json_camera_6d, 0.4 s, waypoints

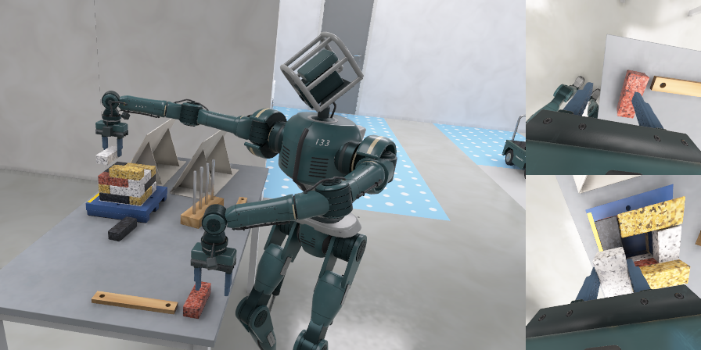R -592 -89 1632, -10 93 36, 99 14 -9, 45. L -135 304 1114, -8 93 36, -98 -14 15, 70. Base. Camera 794, 8 -93 -37
{"right": {"position": [-0.592, -0.089, 1.632], "rotation": [0.130, -0.349, 0.928, 0.986, 0.141, -0.085], "gripper": 0.045}, "left": {"position": [-0.135, 0.304, 1.114], "rotation": [-0.193, 0.344, -0.919, -0.978, -0.140, 0.153], "gripper": 0.070}, "base": [0.000, 0.000, 0.000]}

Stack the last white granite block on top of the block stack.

{"right": {"position": [-0.592, -0.091, 1.631], "rotation": [0.130, -0.344, 0.930, 0.986, 0.141, -0.085], "gripper": 0.035}, "left": {"position": [-0.175, 0.304, 1.159], "rotation": [-0.166, 0.343, -0.925, -0.983, -0.132, 0.127], "gripper": 0.070}, "base": [0.000, 0.000, -0.001]}
